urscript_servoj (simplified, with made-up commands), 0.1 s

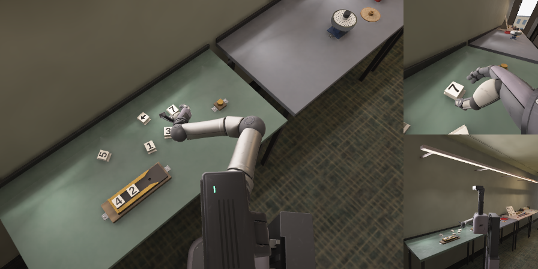R joints 114 112 40 105 16 75 -14, 297 -610 61, 52 -44 -73, -65 -76 0, 50, tips 13 8 105, 20 70 105, 5 71 105, -8 34 55. Torso joints 831. Base. Camera 132 96 1311, 3 -44 -90, -100 -8 0
servoj([1.9839, 1.9611, 0.7021, 1.8368, 0.2757, 1.3129, -0.2411])
rq_move(98)
set_thumb([0.013, 0.008, 0.105])
set_index([0.020, 0.070, 0.105])
set_middle([0.005, 0.071, 0.105])
set_ring([-0.008, 0.034, 0.055])
set_torso([0.831])
set_base([0.000, 0.000, 0.0000])

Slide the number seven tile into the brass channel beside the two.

servoj([2.0081, 1.9283, 0.6638, 1.7960, 0.3011, 1.3391, -0.1984])
set_thumb([0.012, 0.008, 0.105])
